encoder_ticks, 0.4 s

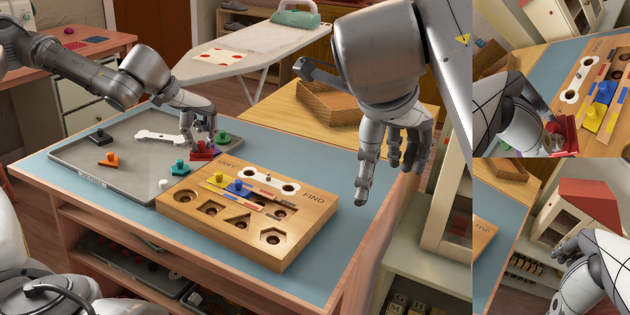R joints 90 92 -54 108 -87 85 -140, 529 -321 292, 0 0 -100, 100 0 0, 104, tips 9 -10 133, 25 112 135, 7 113 135, -11 113 131. L joints 90 74 -84 130 63 -56 65, 609 162 125, 4 -2 -100, -91 40 -5, 7, tips 16 -33 134, 17 -65 136, 7 -47 73, -11 -45 65. Torso joints 543. Camera 33 -536 611, 61 61 -50, 71 -70 1
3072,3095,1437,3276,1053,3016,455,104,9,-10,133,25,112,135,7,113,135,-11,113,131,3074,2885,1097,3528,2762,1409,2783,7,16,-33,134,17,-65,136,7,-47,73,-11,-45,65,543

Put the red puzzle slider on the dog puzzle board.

3073,3096,1438,3274,1055,3018,454,104,9,-10,133,25,112,135,7,113,135,-11,113,131,3104,2741,1110,3445,2818,1447,2678,0,16,-38,133,18,-59,134,7,-47,73,-11,-45,64,541
